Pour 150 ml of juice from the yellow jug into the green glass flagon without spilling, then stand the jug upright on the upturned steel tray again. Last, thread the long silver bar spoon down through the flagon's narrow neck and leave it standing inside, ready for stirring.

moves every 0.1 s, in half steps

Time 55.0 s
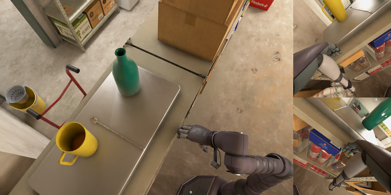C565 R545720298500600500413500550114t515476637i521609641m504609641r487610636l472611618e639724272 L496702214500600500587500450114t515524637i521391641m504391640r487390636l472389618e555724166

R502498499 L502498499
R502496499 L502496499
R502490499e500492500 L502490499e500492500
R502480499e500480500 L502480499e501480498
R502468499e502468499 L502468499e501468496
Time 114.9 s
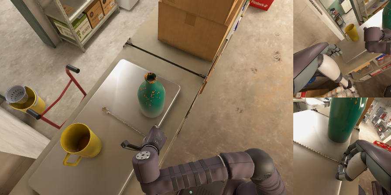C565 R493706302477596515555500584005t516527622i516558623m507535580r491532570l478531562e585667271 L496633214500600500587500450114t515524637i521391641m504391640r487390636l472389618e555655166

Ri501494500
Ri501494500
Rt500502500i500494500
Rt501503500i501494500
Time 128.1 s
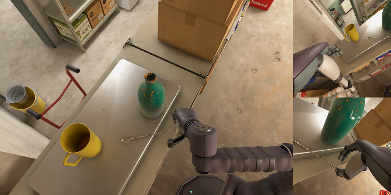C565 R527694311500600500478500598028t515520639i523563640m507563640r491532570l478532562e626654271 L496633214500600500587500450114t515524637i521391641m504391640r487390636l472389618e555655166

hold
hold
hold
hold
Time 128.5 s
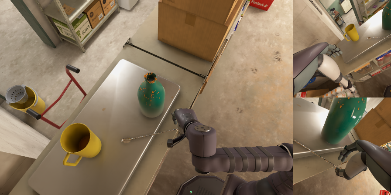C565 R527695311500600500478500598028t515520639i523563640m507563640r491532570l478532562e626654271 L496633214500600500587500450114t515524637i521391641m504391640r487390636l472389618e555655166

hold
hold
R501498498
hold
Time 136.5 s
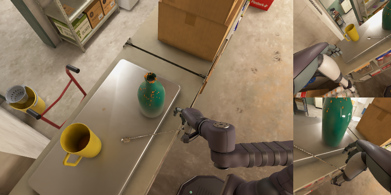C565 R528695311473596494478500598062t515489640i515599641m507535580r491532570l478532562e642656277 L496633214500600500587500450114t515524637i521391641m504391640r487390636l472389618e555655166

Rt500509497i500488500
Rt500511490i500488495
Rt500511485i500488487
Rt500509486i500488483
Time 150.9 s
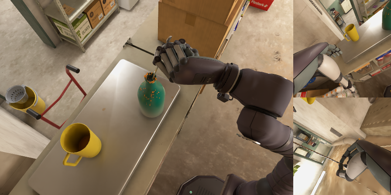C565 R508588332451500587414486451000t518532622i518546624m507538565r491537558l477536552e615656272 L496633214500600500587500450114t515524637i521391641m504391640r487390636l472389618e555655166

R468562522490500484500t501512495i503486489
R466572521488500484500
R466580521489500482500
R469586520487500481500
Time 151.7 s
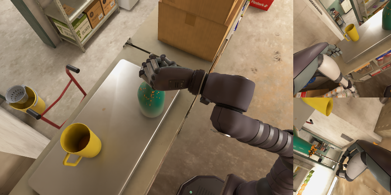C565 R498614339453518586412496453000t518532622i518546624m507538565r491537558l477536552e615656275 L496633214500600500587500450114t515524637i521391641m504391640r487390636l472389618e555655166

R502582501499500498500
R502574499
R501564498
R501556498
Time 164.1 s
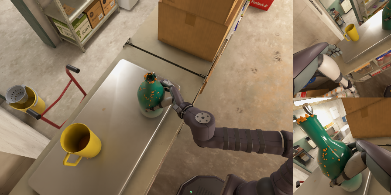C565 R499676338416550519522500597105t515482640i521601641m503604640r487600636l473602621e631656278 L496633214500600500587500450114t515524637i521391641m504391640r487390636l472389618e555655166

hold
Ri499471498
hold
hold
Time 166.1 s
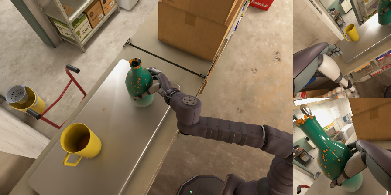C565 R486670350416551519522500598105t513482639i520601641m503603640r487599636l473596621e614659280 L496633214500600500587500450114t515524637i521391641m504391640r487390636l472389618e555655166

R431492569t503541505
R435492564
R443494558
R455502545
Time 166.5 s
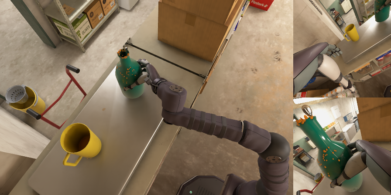C565 R475670361416551519522500598105t513482639i520600641m503603640r487599636l473596621e599665284 L496633214500600500587500450114t515524637i521391641m504391640r487390636l472389618e555655166

R470512531
R485520516
R496524507
R502520501
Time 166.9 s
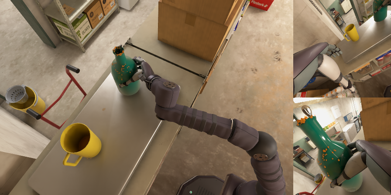C565 R471673365416550519522500597105t513482639i520600641m503603640r487599636l473596621e593668285 L496633214500600500587500450114t515524637i521391641m504391640r487390636l472389618e555655166

R503516497
Rt504540506m502481500
hold
hold
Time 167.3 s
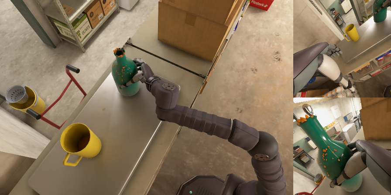C565 R471676365416550520522500597105t514481639i520601641m503603640r487599636l473596621e594668285 L496633214500600500587500450114t515524637i521391641m504391640r487390636l472389618e555655166

hold
R503500497
R502504499t501530506i499477500m501485500r501495500
R502504499t500510503i500492501m500495501r500498500
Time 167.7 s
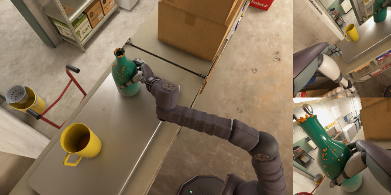C565 R471676365416550520522499597106t515481639i521601641m503603640r487599636l473596621e594668285 L496633214500600500587500450114t515524637i521391641m504391640r487390636l472389618e555655166

Rt500499499i500501500m500501500r500501500l500501500
Rt500497498i499503500m500503500r500503500l500504500
Rt500495498i499504500m500505500r500505500l500506500
Rt500485492i500519493m500516493r500517496l499517495
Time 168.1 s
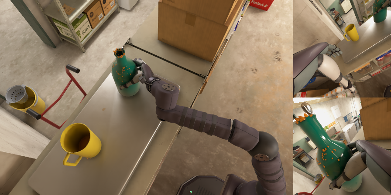C565 R471676365416550520522500597113t515477637i520604641m503607641r487602636l473600621e594668285 L496633214500600500587500450114t515524637i521391641m504391640r487390636l472389618e555655166

Rt498484491i501516493r500515495l499518493
Rt499490494m501508495r500513494
R503498497t501498499i500503498m501503498r500508496l499509494
R512498495
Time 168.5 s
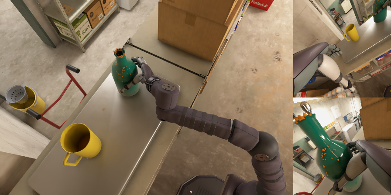C565 R471677365416550520522500597114t514462630i521621634m504620634r487620630l471619613e594668285 L496633214500600500587500450114t515524637i521391641m504391640r487390636l472389618e555655166

R523496492
R541492489
R557488486
R570488483
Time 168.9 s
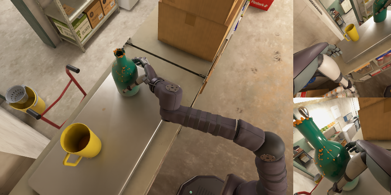C565 R475676364416550520522500597114t515463631i521621634m504621633r487622629l471623610e599665285 L496633214500600500587500450114t515524637i521391641m504391640r487390636l472389618e555655166

R577486481
R580484478
R581482474
R586480472
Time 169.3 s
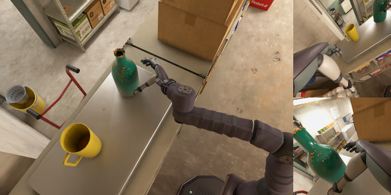C565 R486674361416550520523500597114t515463630i521621634m504621633r487622629l471623610e611660282 L496633214500600500587500450114t515524637i521391641m504391640r487390636l472389618e555655166

R593478468
R603472462
R609468456
R613466452
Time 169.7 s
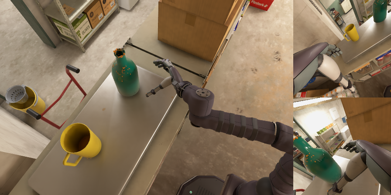C565 R501670356416550520523500597114t515463630i521621634m504621633r487622629l471623610e627657280 L496633214500600500587500450114t515524637i521391641m504391640r487390636l472389618e555655166

R610468454
R598470459
R584474463
R563480471
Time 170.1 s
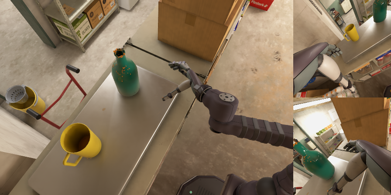C565 R516666350416550520523500597114t515463630i521621634m504621633r487622629l471623610e643657277 L496633214500600500587500450114t515524637i521391641m504391640r487390636l472389618e555655166

R546486478
R529490488
hold
R507496496
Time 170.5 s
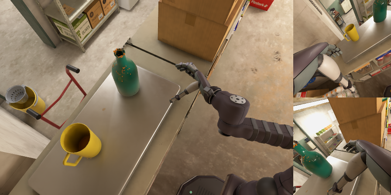C565 R522664347416550520522500597114t515463630i521621634m504621633r487622629l471623610e648657275 L496633214500600500587500450114t515524637i521391641m504391640r487390636l472389618e555655166

hold
hold
hold
hold
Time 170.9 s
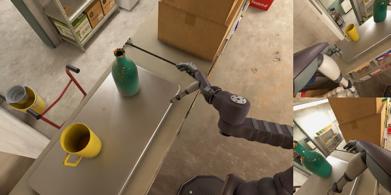C565 R522664347416550519522500597114t515463630i521621634m504621633r487622629l471623610e648657275 L496633214500600500587500450114t515524637i521391641m504391640r487390636l472389618e555655166

hold
hold
hold
hold
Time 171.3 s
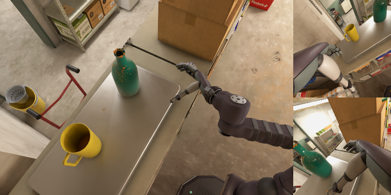C565 R522664347416550519522500597114t515463630i521621634m504621633r487622629l471623610e648657275 L496633214500600500587500450114t515524637i521391641m504391640r487390636l472389618e555655166

hold
hold
hold
hold
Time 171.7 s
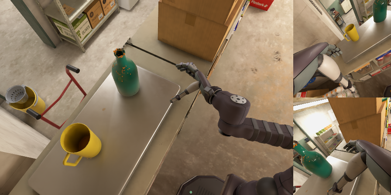C565 R522664347416550519522500597114t515463630i521621634m504621633r487622629l471623610e648657275 L496633214500600500587500450114t515524637i521391641m504391640r487390636l472389618e555655166

hold
hold
hold
hold
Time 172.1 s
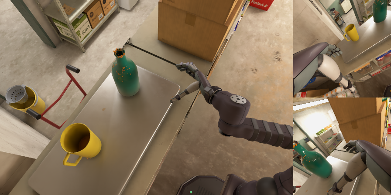C565 R522664347416550519522500597114t515463630i521621634m504621633r487622629l471623610e648657275 L496633214500600500587500450114t515524637i521391641m504391640r487390636l472389618e555655166

done
